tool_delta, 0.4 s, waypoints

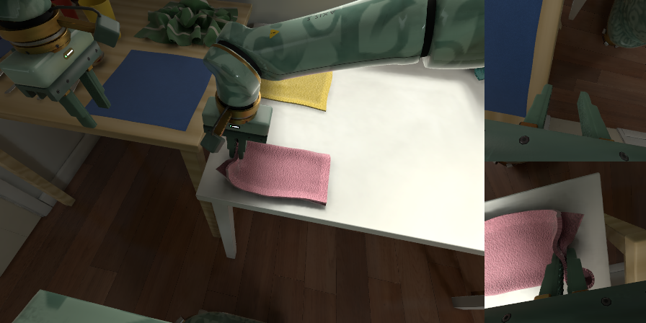R -11 398 278, -3 100 1, -98 -3 20, 7. L -248 287 285, 0 100 -1, -20 -1 -98, 36. Base. Head 12 57. Camera 448, 0 84 54, 100 0 0

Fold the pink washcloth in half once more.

R500464464478500500498 L500500500 B500500500
